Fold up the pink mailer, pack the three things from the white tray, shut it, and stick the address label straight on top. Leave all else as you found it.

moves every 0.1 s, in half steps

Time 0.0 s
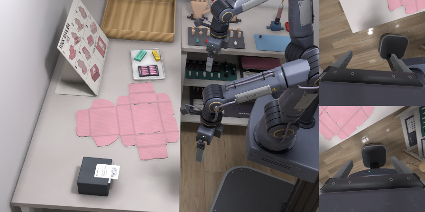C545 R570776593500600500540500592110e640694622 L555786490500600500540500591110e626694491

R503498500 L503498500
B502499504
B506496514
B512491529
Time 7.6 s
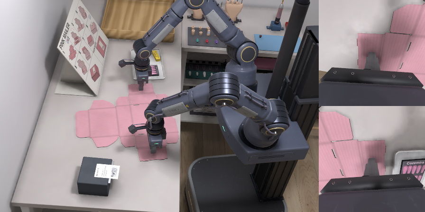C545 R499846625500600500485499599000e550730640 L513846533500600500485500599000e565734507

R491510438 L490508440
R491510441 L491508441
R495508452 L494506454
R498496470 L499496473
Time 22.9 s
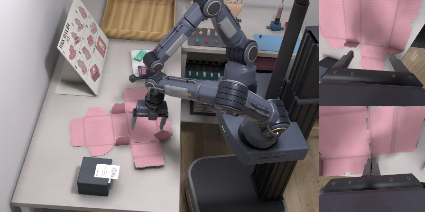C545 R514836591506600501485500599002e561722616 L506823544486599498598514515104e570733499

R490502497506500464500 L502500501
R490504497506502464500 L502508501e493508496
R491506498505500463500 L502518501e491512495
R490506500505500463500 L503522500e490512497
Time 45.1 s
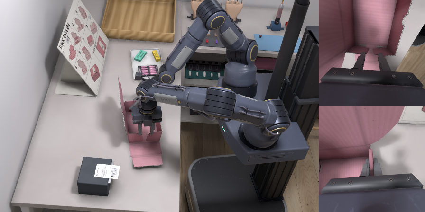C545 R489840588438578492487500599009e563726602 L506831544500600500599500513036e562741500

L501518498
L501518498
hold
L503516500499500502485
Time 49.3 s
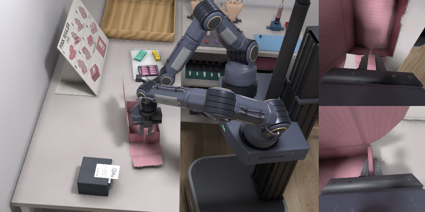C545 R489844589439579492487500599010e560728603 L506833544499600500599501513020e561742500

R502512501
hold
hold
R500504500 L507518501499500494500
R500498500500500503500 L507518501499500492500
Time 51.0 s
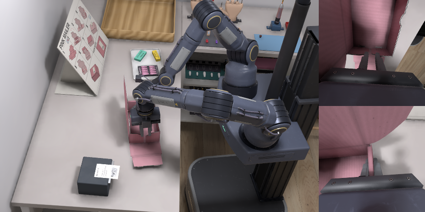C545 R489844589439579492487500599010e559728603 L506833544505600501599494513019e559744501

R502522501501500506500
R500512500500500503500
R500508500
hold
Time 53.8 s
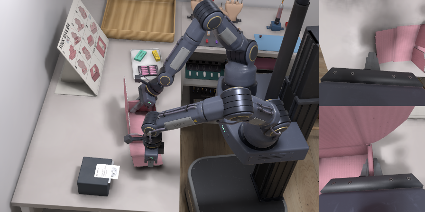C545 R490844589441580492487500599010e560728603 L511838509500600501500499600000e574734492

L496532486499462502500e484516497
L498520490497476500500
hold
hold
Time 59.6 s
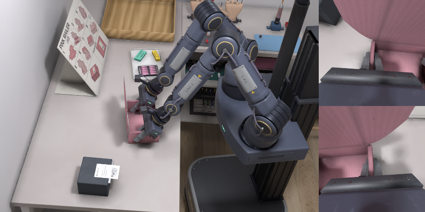C545 R489844589440580493488500599010e560728602 L495841545439579493487499599011e571728559

hold
hold
hold
hold
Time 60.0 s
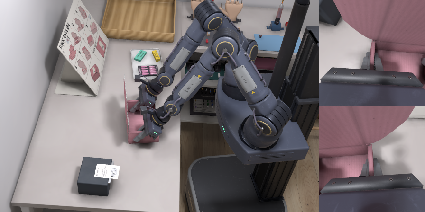C545 R489844589440580493488500599010e560728602 L495841545439579493487499599010e571728559

hold
hold
hold
hold
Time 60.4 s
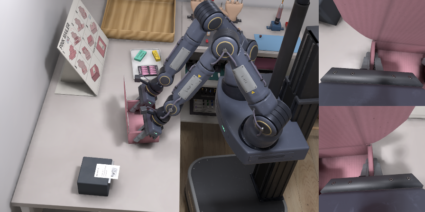C545 R489844589440580493488500599010e560728602 L495841545439579493487499599009e571728559

hold
L501512498
L501520498
L501528498499496502500
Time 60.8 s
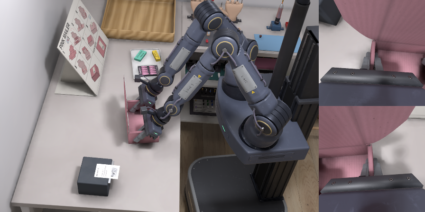C545 R489844589440580493488500599010e560728602 L495841544438578492487499599010e571728559

L501534498497496503500
L501542498499498502500
L504546498499498502500
L504544498
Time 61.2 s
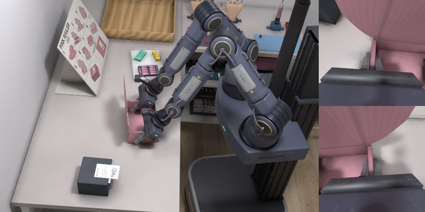C545 R489844589440580493488500599010e560728602 L495843544436577492487499599010e569731562

L504538498
L504526498498498499500
L503514497500498497500
L501512498500498497500
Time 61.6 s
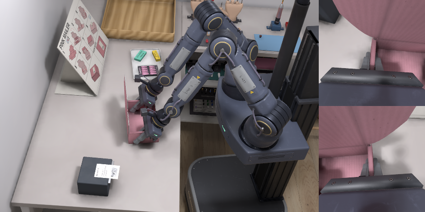C545 R489844589440580493488500599010e560728602 L495843544438578492487500599010e569730561

L501510498
hold
hold
R500500497 L501502498
R500496497499498507517 L501498498500498500517
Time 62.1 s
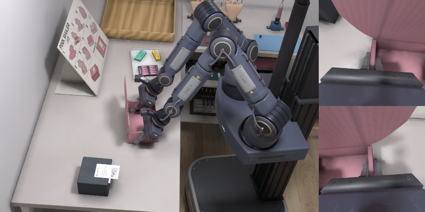C545 R489844589440580493488500599010e561728602 L495843544439579492487500599010e570730561

R500494497 L501496498
hold
hold
L503500500500498500500
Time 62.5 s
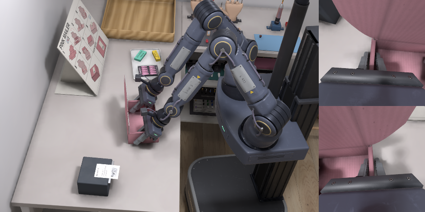C545 R489843589439579492488500599026e560728603 L495843544438578492487500599027e570730561

hold
R507496501 L507494501
R530466504 L527466504
R552434506499500502540 L549434506
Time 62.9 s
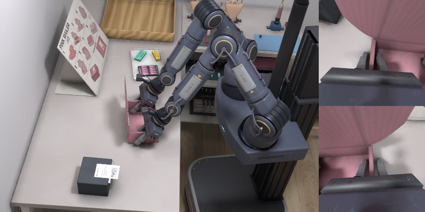C545 R490843589439579492487500599027e563725603 L496842544438578491486500599027e573728561

R543424504499500502540 L543422501
R521434509501500498540 L521428494499500494500
R505452541503500490540 L505440484502500481500
R509464577502500481540 L506444474504500470500
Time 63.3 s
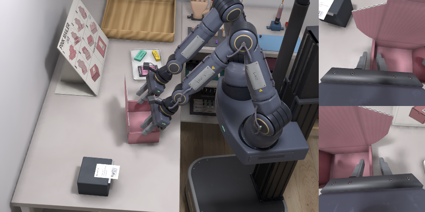C545 R497827592440580492487500599049e578717604 L502826544442581492486500599027e585717553

R518480605503500474537 L514450460505500463500e511474382
R521492610504500470500 L519464448504502460500
R521498613505500465500 L523476437504502460500
R521500610505500465500 L525486435504502460500
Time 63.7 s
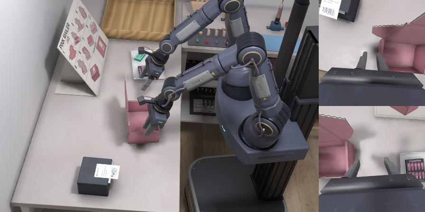C545 R500825614458590494487500599077e578714613 L506818534466594495487500599027e587714532

R521500613505500465500 L526490433504500460500
R521500610504500467500 L526490433506500461500
R522500609504500467500e458516523 L523492441505500465500
R524500610505500468500 L521492450503502471500
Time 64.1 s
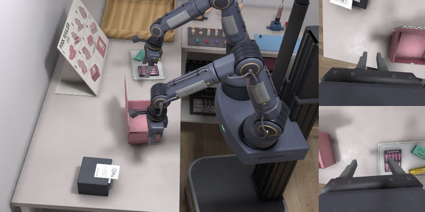C545 R504825637480598497487501599086e571715620 L510816520492600499487500599027e582717523

R522504603505500468500 L513496472501502483500
R519510590504500473500 L508498491501500493500
R513520563502500481500 L503500500
R508526535
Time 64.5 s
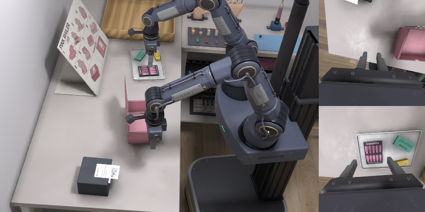C545 R507826654498600500486500599086e562720625 L512815517500600500488500599027e580718522

R503520513
hold
hold
R503498500
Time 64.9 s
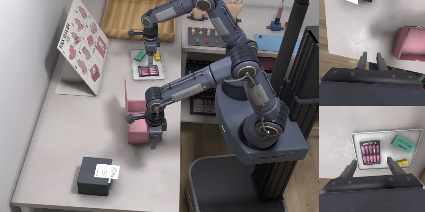C545 R508830657500600500486500599086e560721626 L512815517500600500488500599027e580718522

hold
hold
R501498498 L501500498
hold
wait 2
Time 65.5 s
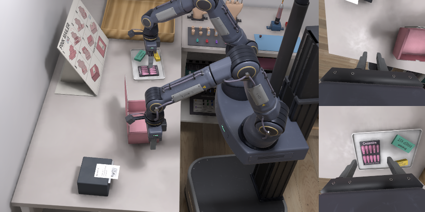C545 R508830657500600500486500599086e560721626 L512816517500600500488500599027e580718522

R503534500500498500497
R503568500
R504574501e455536502
R502554501500500500497
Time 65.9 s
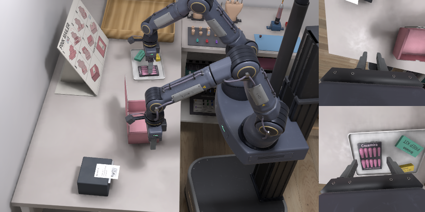C545 R508840657500600500486500599083e554726626 L512816517500600500488500599027e580718522

R503532500
R503520500500500503497
R501510498
R500502500500500500497
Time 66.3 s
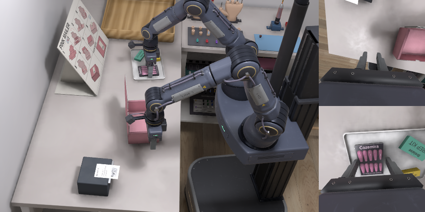C545 R508845657499600500486500599078e551728627 L512816517500600500488500599027e580718522

hold
hold
R503498500500500500497
hold
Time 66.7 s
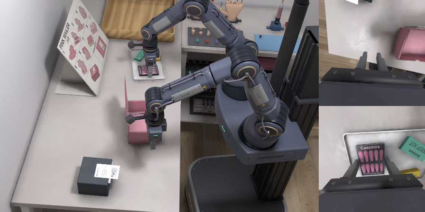C545 R508845657500600500485500599072e551729627 L512816517500600500488500599027e580718522

R503498500500500500497
hold
R502498501500500500497
hold
R500496500
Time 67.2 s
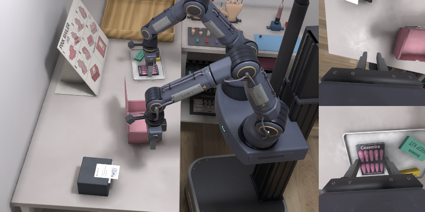C545 R508845657500600500485500599070e551729627 L512816517500600500488500599027e580718522

R501476498
R503450497
R501424483
R501414464e552464471
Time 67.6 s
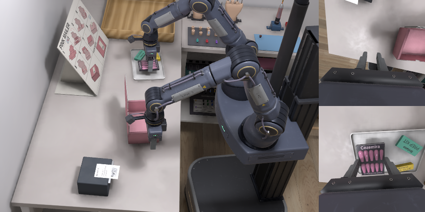C545 R508834655500600500485500599070e556724626 L512816517500600500488500599027e580718522

R498430433e547472456
R497454409500502500500e537484445
R495480395e524496442
R496492391e520504441
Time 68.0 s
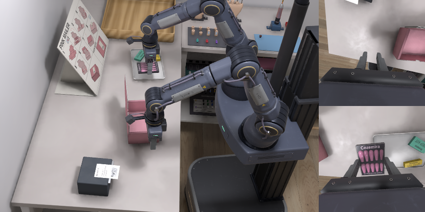C545 R507826637500600500486500599070e565720616 L512816516500600500488500599027e580718522

R496498391e517508441
R495498390e514510442
R495500392500502500500e513512443
R495500392e513516446
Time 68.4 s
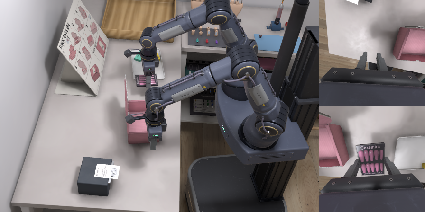C545 R506826614500600501487499599070e568722604 L512816516500600500488500599027e580718522

R495500392e513520446
R495498395499502502500e512522448
R496498394e511524449
R496498391e509526451
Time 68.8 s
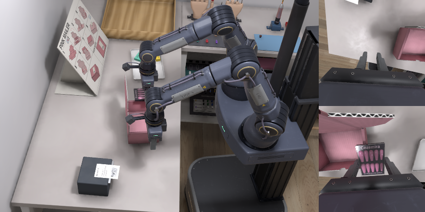C545 R505826595500600500488500599070e572726593 L512816516500600500488500599027e580718522

R493498391e506530451
R495498392e504532451
R496500401
R495500411
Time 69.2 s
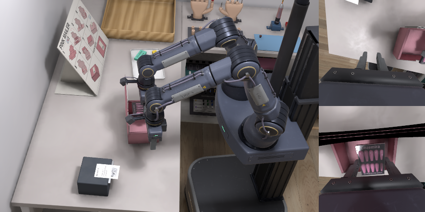C545 R504826570500600501488499599070e573732583 L512816516500600500488500599027e580718522

R498500433
R498498455
R501498477
R501498493
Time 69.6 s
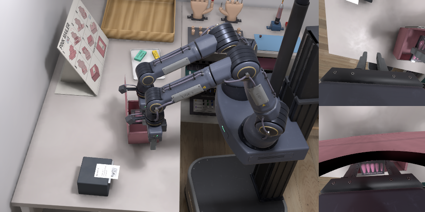C545 R503826562500600500488500599070e573736579 L512816516500600500488500599027e580718522

R502498501
hold
R502498501500502500500
hold
R499520502
R493556502
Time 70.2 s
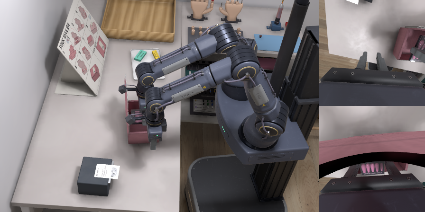C545 R503827561500600500489500599070e573736579 L512816516500600500488500599027e580718522

R492580504e471542482
R495578503e474542481
R502560501e483532486
R503538503
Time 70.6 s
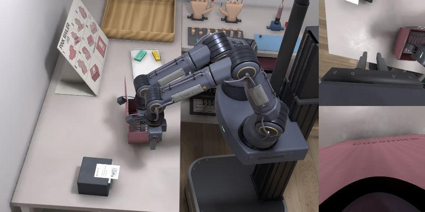C545 R502841562500600501489499599070e568744575 L512816516500600500488500599027e580718522

R502518501499500502509
R500508500
R502504501
hold
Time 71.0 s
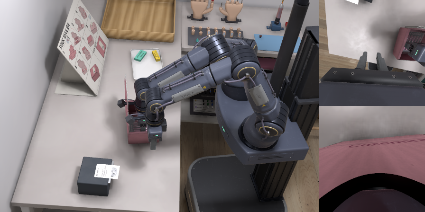C545 R502846562500600500489500599074e567745575 L512816516500600500488500599027e580718522

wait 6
R500498503
hold
hold
hold
R502476501
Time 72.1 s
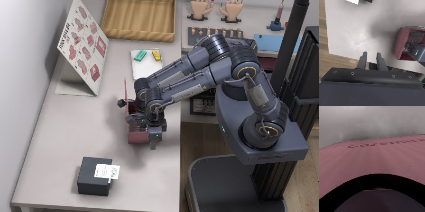C545 R502846562499600500489500599079e567745575 L512816516500600500488500599027e580718522

R502454501
R502438501
R503436505
R500430528500498500500
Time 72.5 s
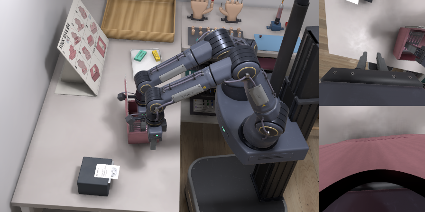C545 R502835562499600500489500599079e570740577 L512816516500600500488500599027e580718522

R498430556500496500469e510460532
R500448585500486500500e503458541
R502474602500476500500e492462551
R499492615501470498500e483466559
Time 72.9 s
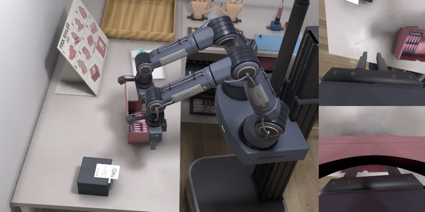C545 R501825574499600500482500598071e571731586 L512816516500600500488500599027e580718522

R497498614501472498500e480472559
R499498615500470500500e481474562
R500498614500470500500
R500498614500470500500
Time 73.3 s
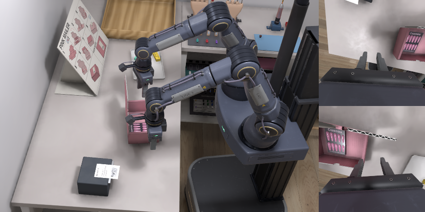C545 R500825597500600499462500593048e568725599 L512816516500600500488500599027e580718522

R499498615500470500500
R498500612502472501500
R498500612502472501500e481492562
R499498608500470500500e482496557
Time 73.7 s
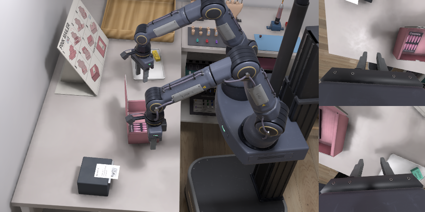C545 R500825621500600500444500583048e564721613 L512816516500600500488500599027e580718522

R499498615500470500500
R499498615500470500500
R498498612502470501500
R500498611502470501500
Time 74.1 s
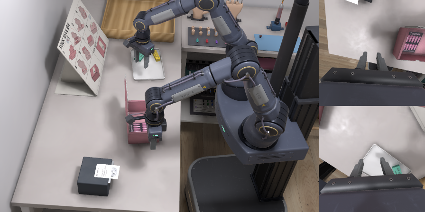C545 R499825647500600499426500567048e560721627 L512816517500600500488500599027e580718522

R498498610502470501500
R500500614500470500500e479516558
R500500611500472500500
R499504605502476501500
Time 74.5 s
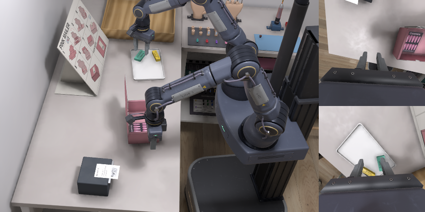C545 R498825670500600499413500550048e557724640 L512816517500600500488500599027e580718522

R498510594502480501500
R498518568
R500522541500496500500
R500516516
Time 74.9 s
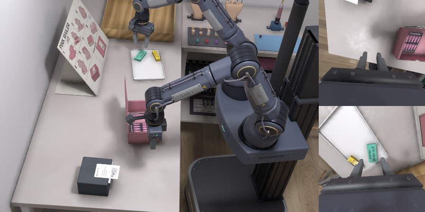C545 R497828684500600500409500542048e553728648 L512816517500600500488500599027e580718522

hold
hold
hold
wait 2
R503498497
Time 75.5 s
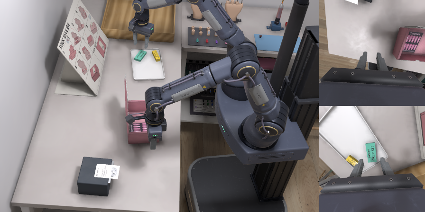C545 R497829685500600500409500542048e553728648 L512816517500600500488500599027e580718522

R504498495
hold
hold
hold
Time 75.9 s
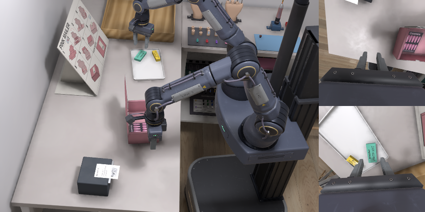C545 R498829685500600500409500542048e553728648 L512816517500600500488500599027e580718522

R501532498500498500500
R501566496500496500497
R501574496500496500500
R501554498e472528500
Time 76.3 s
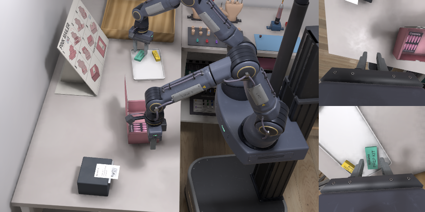C545 R497841684500600500408500540045e549733649 L512816517500600500488500599027e580718522

R502534501502500501497
R503520500
R503508500500500500497
hold
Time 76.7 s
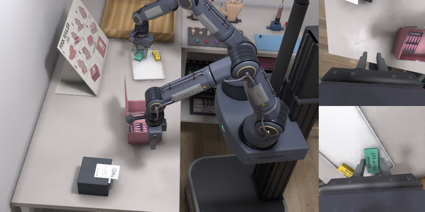C545 R497845684500600500408500540039e546735649 L512816517500600500488500599027e580718522

hold
R501498498
R501498498500500500497
hold
R501498498500500500497
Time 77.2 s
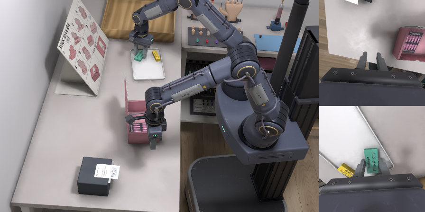C545 R497845684500600500408500540036e546735649 L512816517500600500488500599027e580718522

hold
R503498500502500501497
hold
R503494500500500500500
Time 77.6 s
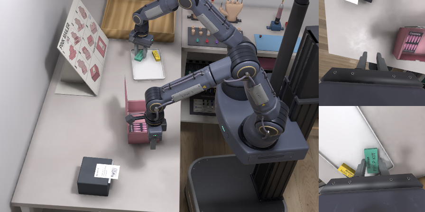C545 R497845684500600500408500540033e546735649 L512816517500600500488500599027e580718522

R500472500
R501444496500502500500
R502420476500508500500
R504412451500518500500
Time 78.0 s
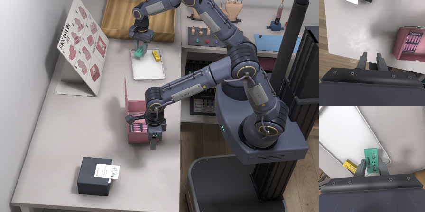C545 R497838684500600500409500541033e550730647 L512816517500600500488500599027e580718522

R503432420500528500500
R504460397500534500500e526470436
R504484384500536500500e518482427
R504494382500538500500e514488426
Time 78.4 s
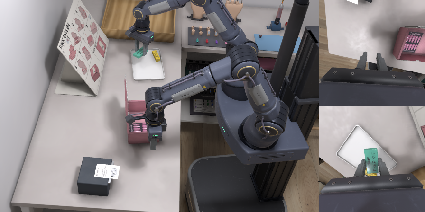C545 R498826663499600500421499561033e557723635 L512816517500600500488500599027e580718522

R505498383500538500500e511492429
R505498383498538499500e513496428
R505498383500538500500
R504500384500536500500
